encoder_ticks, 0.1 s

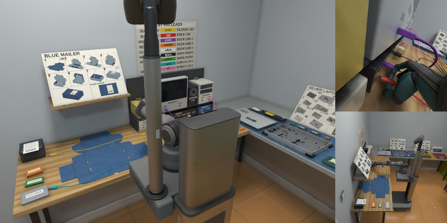R joints -12 82 -54 65 31 23 83, 631 -256 15, 42 -2 -91, -3 -100 1, 2, tips 16 28 90, 19 47 91, 5 38 52. Torso joints 580. Base. Camera -640 434 753, 80 -45 -40, -49 -87 -1
1913,2985,1435,2786,2403,2312,2987,2,16,28,90,19,47,91,5,38,52,580,0,0,2048

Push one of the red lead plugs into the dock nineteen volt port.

1919,2993,1430,2765,2404,2319,2996,0,18,37,86,18,39,86,5,38,53,580,0,0,2048
